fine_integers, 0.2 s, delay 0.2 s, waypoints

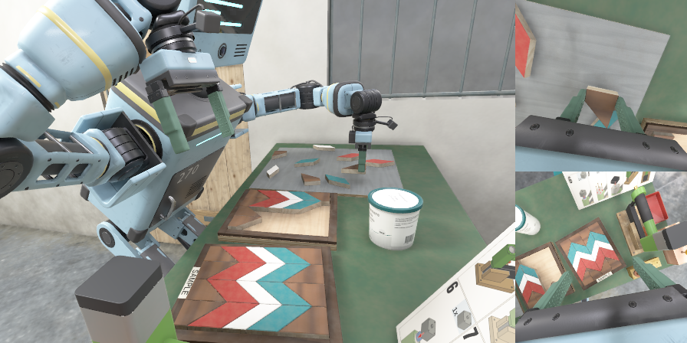R 399 -332 331, 33 -8 -94, -1 -100 8, 110. L 554 298 70, -1 1 -100, 11 -99 -1, 53. Base. Camera 670 -705 444, -42 83 -36, 90 42 -7
39926,-33174,33083,30187,60,5086,11000,55352,29801,6982,-31312,-1728,85,5347,0,0,0

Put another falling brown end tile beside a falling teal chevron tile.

39925,-33120,33098,30191,60,5109,11000,53078,20468,7058,-31337,-1776,135,5134,-50,-31,-2
